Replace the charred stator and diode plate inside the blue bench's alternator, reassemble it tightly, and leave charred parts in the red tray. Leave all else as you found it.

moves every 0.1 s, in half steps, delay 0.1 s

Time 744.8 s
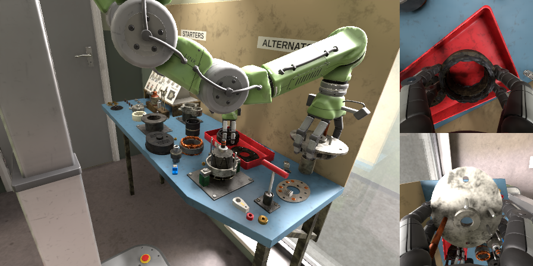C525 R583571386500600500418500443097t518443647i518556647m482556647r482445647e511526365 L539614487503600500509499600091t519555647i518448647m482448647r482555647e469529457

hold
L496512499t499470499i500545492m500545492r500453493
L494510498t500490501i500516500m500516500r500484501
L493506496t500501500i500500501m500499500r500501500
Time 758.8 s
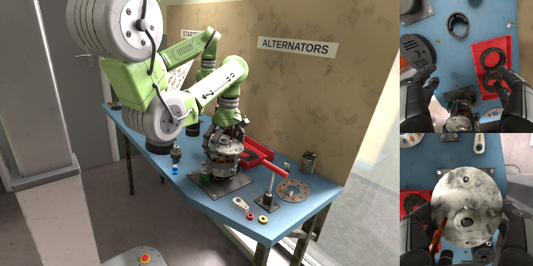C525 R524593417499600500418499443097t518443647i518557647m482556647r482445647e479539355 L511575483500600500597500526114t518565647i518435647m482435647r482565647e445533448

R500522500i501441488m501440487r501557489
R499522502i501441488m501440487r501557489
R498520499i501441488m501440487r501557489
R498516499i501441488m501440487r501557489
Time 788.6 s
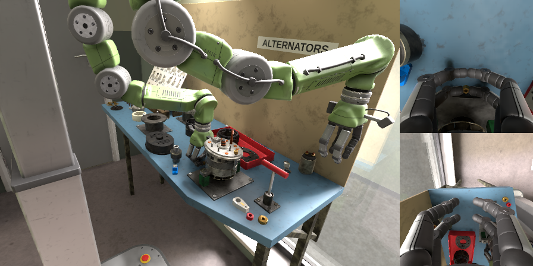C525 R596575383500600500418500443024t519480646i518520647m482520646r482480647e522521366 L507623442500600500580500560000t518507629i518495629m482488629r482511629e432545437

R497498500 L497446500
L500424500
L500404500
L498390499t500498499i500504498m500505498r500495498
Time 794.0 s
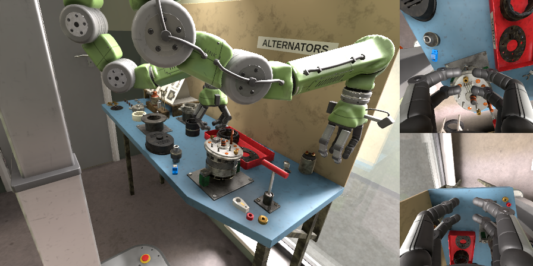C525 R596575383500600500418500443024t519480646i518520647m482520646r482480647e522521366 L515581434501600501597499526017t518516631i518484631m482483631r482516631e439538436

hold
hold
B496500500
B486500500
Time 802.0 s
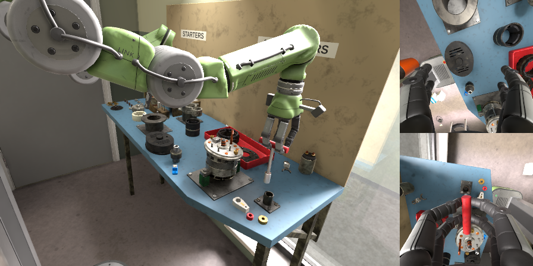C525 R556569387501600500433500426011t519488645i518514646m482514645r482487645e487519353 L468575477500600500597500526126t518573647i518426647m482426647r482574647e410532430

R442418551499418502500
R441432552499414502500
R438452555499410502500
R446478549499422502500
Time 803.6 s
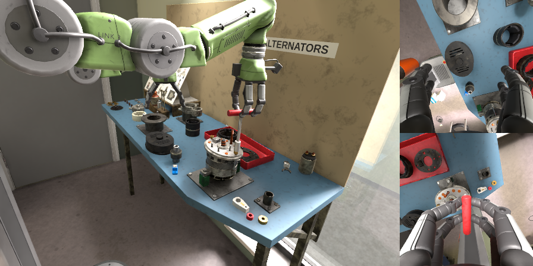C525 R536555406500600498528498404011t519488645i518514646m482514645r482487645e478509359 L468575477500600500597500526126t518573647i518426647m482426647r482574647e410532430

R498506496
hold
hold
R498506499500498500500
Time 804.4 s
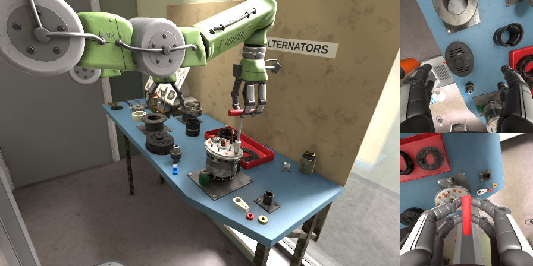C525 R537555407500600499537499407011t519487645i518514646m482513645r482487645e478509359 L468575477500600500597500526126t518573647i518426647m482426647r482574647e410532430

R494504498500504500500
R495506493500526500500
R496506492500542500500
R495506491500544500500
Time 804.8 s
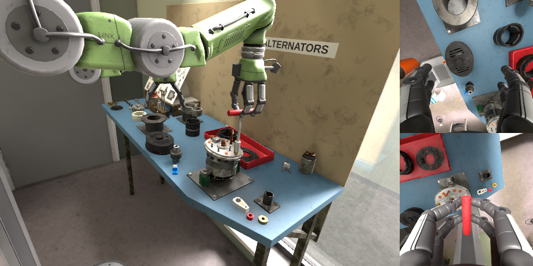C525 R536555406500600499530499405011t519488645i518514646m482514645r482487645e478509359 L468575477500600500597500526126t518573647i518426647m482426647r482574647e410532430

R496506492500532500500
R495506493499504502500
R495506496499474502500
R496506499499454502500
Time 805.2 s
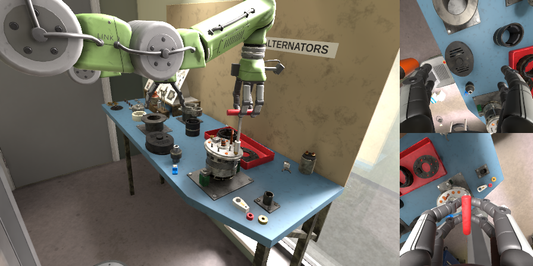C525 R536555405500600498517498402010t519488645i518514646m482514645r482487645e478510359 L468575477500600500597500526126t518573647i518426647m482426647r482574647e410532430

R497506500500450500500
R498506499500474500500
R500506494499506502500
R501506493499534502500
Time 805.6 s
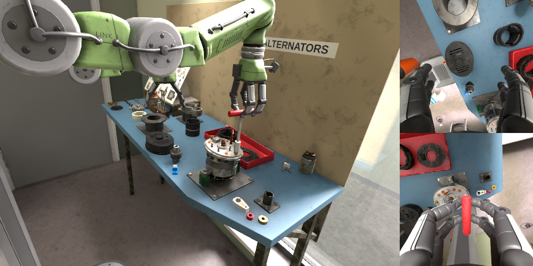C525 R536555406501600499540498408011t519488645i518514646m482514645r482487645e477509359 L468575477500600500597500526126t518573647i518426647m482426647r482574647e410532430

R502506494500548500500
R502504494500540500500
R501504496500522500500
R497504500500496500500
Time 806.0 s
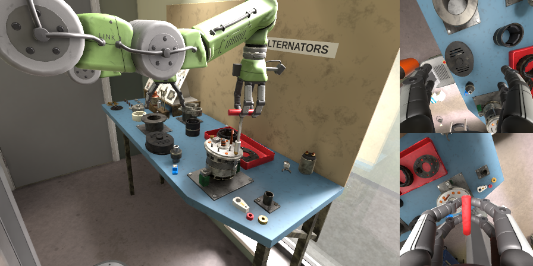C525 R537555405500600499515499401011t519487645i518514646m482513645r482487645e478510359 L468575477500600500597500526126t518573647i518426647m482426647r482574647e410532430

R496504502500476500500
R494504500500476500500
R494504498498486499500
R495504496498494499500
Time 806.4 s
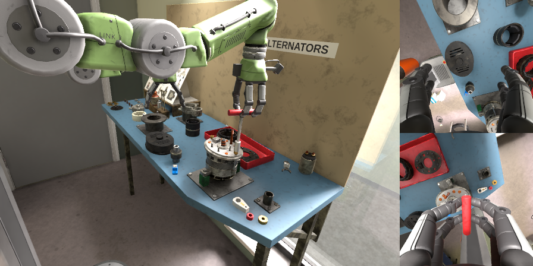C525 R537555406500600499526499403011t519487645i518514646m482513645r482487645e479509359 L468575477500600500597500526126t518573647i518426647m482426647r482574647e410532430

Ri500457470m500459473r500540473
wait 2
R497500497
R497494497
R497490497
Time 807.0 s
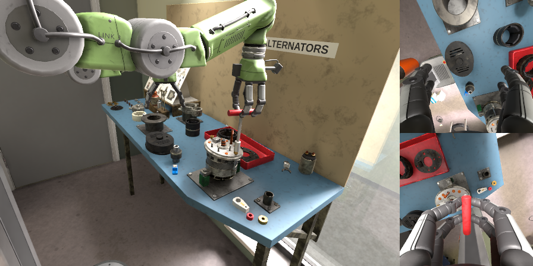C525 R536555406500600498528498404011t519487645i518514646m482514645r482487645e478509359 L468575477500600500597500526126t518573647i518426647m482426647r482574647e410532430

R498486499
R497488497
hold
hold
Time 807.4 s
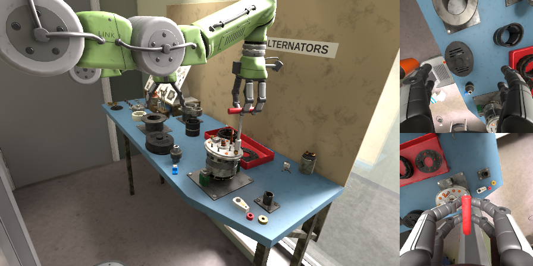C525 R536553406500600498528498404011t519487645i518514646m482514645r482487645e478508359 L468575477500600500597500526126t518573647i518426647m482426647r482574647e410532430

hold
R500502500503500500500
R500506500
R500510497
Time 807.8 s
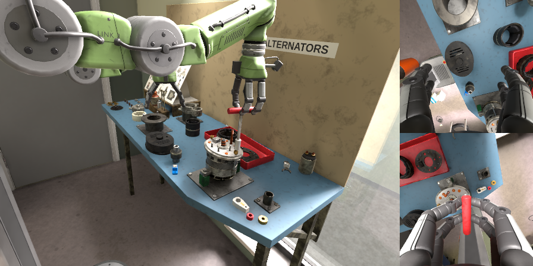C525 R536553406500600499528499404011t519487645i518514646m482514645r482487645e478508359 L468575477500600500597500526126t518573647i518426647m482426647r482574647e410532430

R498510496
R497506497
R497504497500498500500
hold
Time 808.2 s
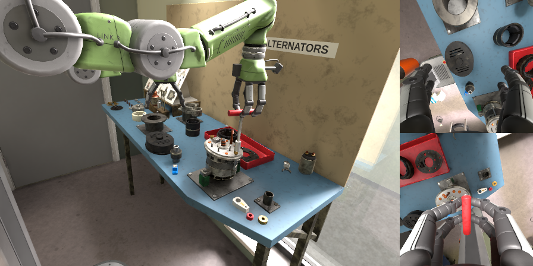C525 R537555406501600499528499404010t519487645i518514646m482514645r482487645e478510358 L468575477500600500597500526126t518573647i518426647m482426647r482574647e410532430

R498504499500500500500
hold
R497504497
hold
R498504499500498500500
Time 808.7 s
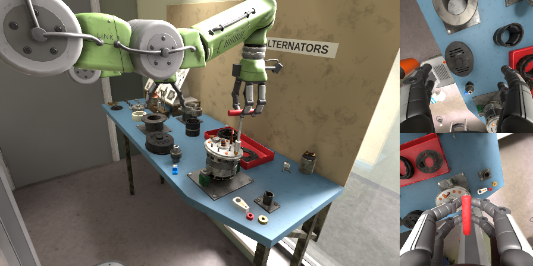C525 R537555406501600499528499404011t519487645i518514646m482513645r482487645e478510358 L468575477500600500597500526126t518573647i518426647m482426647r482574647e410532430

R499504502500492500500
R497504503500480500500
R496504502500472500500
R494504500500484500500
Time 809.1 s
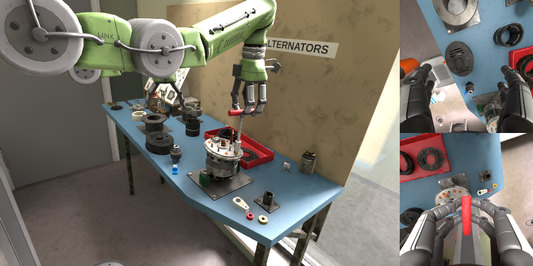C525 R537555407501600499537499407011t519487645i518514646m482513645r482487645e478509359 L468575477500600500597500526126t518573647i518426647m482426647r482574647e410532430

R494504498500504500500
R497504495500526500500
R496504492500540500500
R496504492502542501500
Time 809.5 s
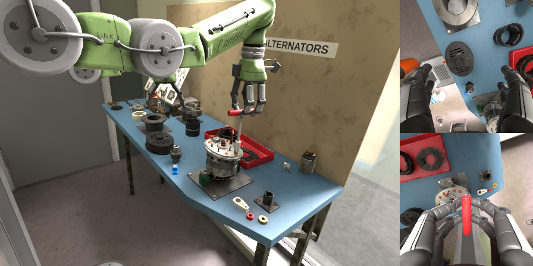C525 R536555406501600499530499405011t519487645i518514646m482514645r482487645e478509359 L468575477500600500597500526126t518573647i518426647m482426647r482574647e410532430

R496504492502534501500
R495504493500504500500
R495504496500474500500
R497506500500454500500
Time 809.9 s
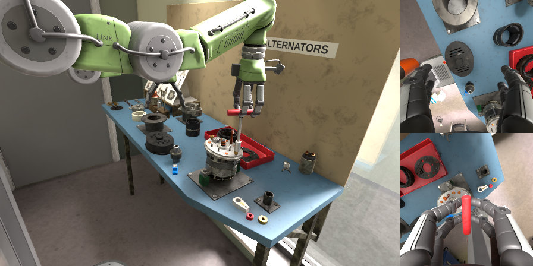C525 R536555405501600500518499402010t519487645i518514646m482514645r482487645e478510358 L468575477500600500597500526126t518573647i518426647m482426647r482574647e410532430

R497506500499450502500
R498504499499474502500
R501504496500506500500
R502504494500534500500
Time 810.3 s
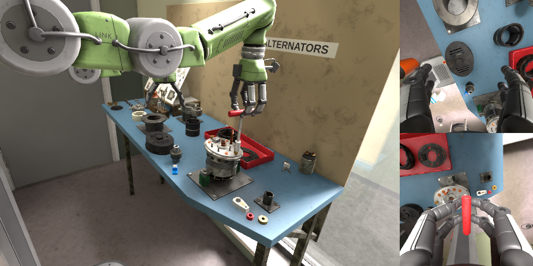C525 R536555406501600500541499409011t519487645i518514646m482514645r482487645e478509358 L468575477500600500597500526126t518573647i518426647m482426647r482574647e410532430

R501504493500548500500
R500504494500540500500
R500504497500522500500
R500504500500494500500
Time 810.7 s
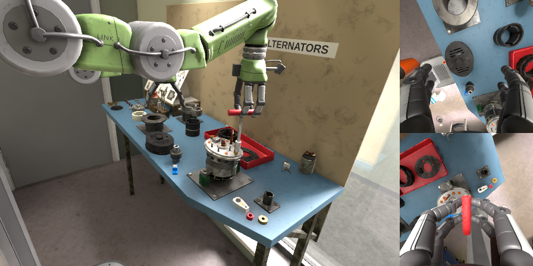C525 R537555405501600500515500401011t519487645i518514646m482513645r482487645e478510358 L468575477500600500597500526126t518573647i518426647m482426647r482574647e410532430

R497504503500476500500
R494504500500476500500
R494504498500486500500
R495504496500494500500
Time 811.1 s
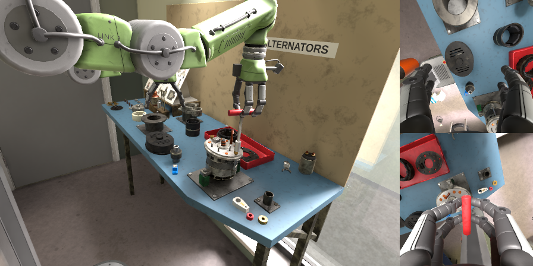C525 R537555406500600500526500404011t519487645i518514646m482513645r482487645e478510359 L468575477500600500597500526126t518573647i518426647m482426647r482574647e410532430

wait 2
R497500497
R497494497
R497488497
R498484499
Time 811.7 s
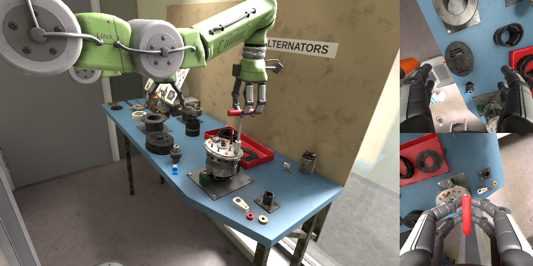C525 R536555406500600500528500404011t519487645i518514646m482514645r482487645e478509358 L468575477500600500597500526126t518573647i518426647m482426647r482574647e410532430

hold
hold
hold
hold
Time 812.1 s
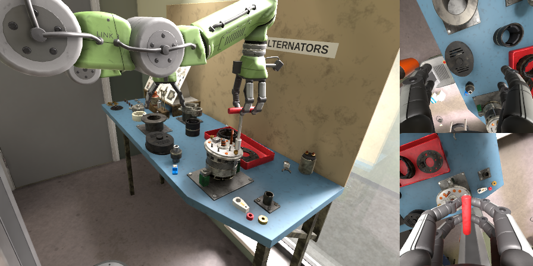C525 R536553406500600500528500404011t519487645i518514646m482514645r482487645e478509358 L468575477500600500597500526126t518573647i518426647m482426647r482574647e410532430

R498504499
R497508497498498499500
R497512497
R497510497i501457469m501459473r501540474
hold
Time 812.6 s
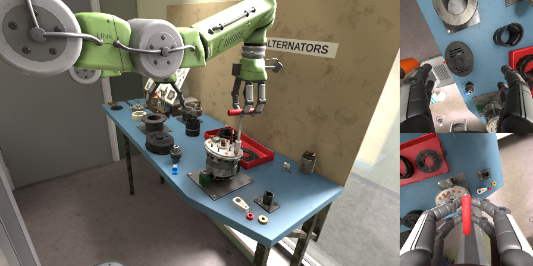C525 R536555406501600499529499404010t519487645i518514646m482514645r482487645e477510358 L468575477500600500597500526126t518573647i518426647m482426647r482574647e410532430

R496506499
hold
R498506499
hold
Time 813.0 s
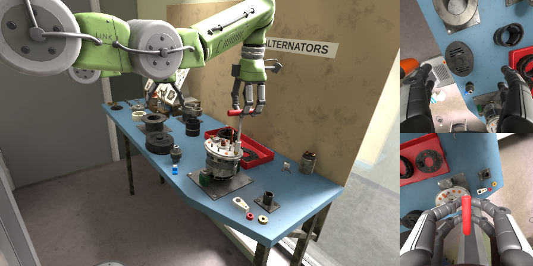C525 R536555406501600499529499404010t519487645i518514645m482513645r482487645e478510358 L468575477500600500597500526126t518573647i518426647m482426647r482574647e410532430

R498506499502498501500
R499506502500494500500
R497506503500480500500
R495506503500470500500
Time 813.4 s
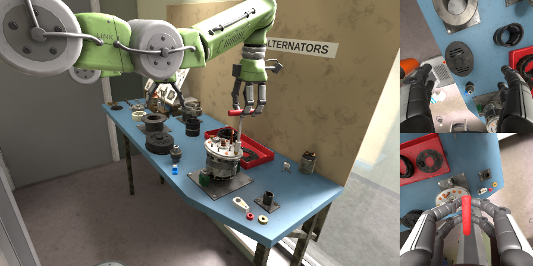C525 R537555406501600499531499405011t519487645i518514646m482513645r482487645e478510359 L468575477500600500597500526126t518573647i518426647m482426647r482574647e410532430

R494506500500484500500
R494506498500506500500
R495506493500528500500
R496506492502540501500
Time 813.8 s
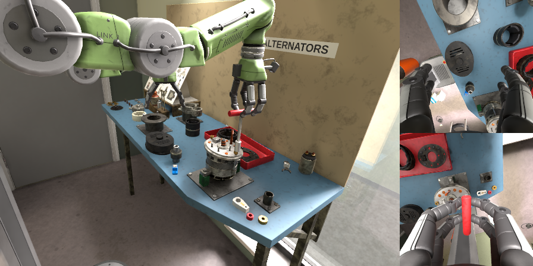C525 R536555407501600499539499408010t519487645i518514645m482513645r482487645e478509359 L468575477500600500597500526126t518573647i518426647m482426647r482574647e410532430

R496506492502542501500
R496506492500532500500
R495506493500504500500
R494506498499474502500
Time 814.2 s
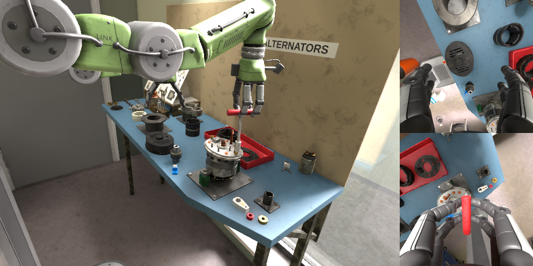C525 R536555405501600499515499401010t519487645i518514645m482513645r482487645e477511358 L468575477500600500597500526126t518573647i518426647m482426647r482574647e410532430

R497506500499454502500
R497506500499452502500
R498506499502474501500
R500506497502506501500
